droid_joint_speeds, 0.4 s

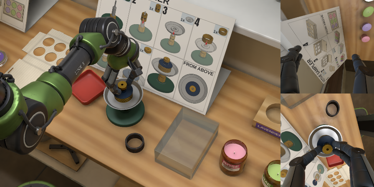R joints -27 3 78 -20 -54 -142, 475 -49 130, -12 0 -99, -99 6 12, 26, tips 0 -22 145, 12 21 146, -12 21 146. L joints 41 1 105 -28 -108 -46, 383 547 280, 35 29 -89, -94 11 -33, 126, tips 0 75 145, 12 -74 147, -12 -74 147. Torso joints 819. Base. Camera 39 -726 1154, 35 48 -80, 77 -64 -4

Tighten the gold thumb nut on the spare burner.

[-0.06, 0.04, -0.05, -0.38, -0.19, 0.76, 0.98, 0.000, 0.038, -0.015, 0.000, -0.028, -0.009, 0.000, -0.029, -0.009, 0.00, 0.00, 0.00, 0.00, 0.00, 0.00, 0.00, 0.000, 0.000, 0.000, 0.000, 0.000, 0.000, 0.000, 0.000, 0.000, 0.000, 0.000, 0.000, 0.000]
